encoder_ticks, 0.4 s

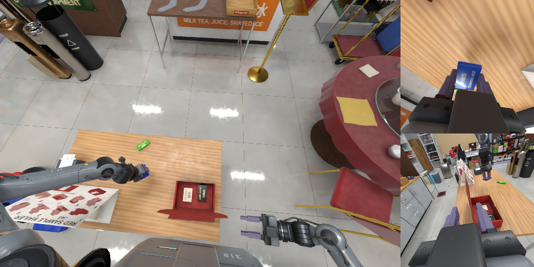R joints -58 45 14 123 -69 28 -11, 86 -186 1108, -3 96 -26, 100 4 0, 42. L joints 49 72 -107 116 -32 -36 -28, 261 351 938, 13 1 -99, -58 81 -7, 48. Torso joints 662. Base. Head 6 69. Camera 216 6 1769, 36 4 -93, 10 -100 0
1386,2566,2204,3447,1267,2370,1921,42,2608,2866,831,3362,1680,1637,1730,48,662,0,0,2048,2113,2830

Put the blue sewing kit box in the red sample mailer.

1384,2565,2207,3450,1267,2370,1923,42,2597,2748,803,3419,1670,1528,1724,35,661,0,0,2048,2112,2830
